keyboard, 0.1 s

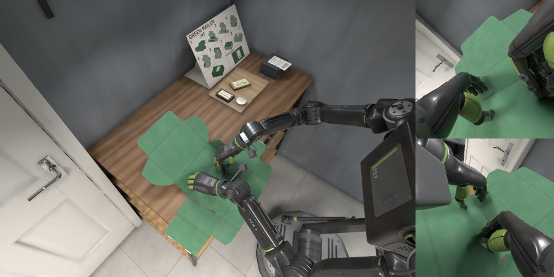R 69 892 463, -2 96 -30, -100 -2 -2, 0, tips 15 42 124, 21 51 126, 4 49 123, -12 46 118, -27 53 109. L -25 883 387, -24 96 12, 83 27 -49, 49, tips 15 -14 124, 21 -78 126, 4 -79 125, -13 -80 122, -28 -82 109. Base. Camera 1770, 0 82 58, 100 0 0

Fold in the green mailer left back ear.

L> d2 r5 s7
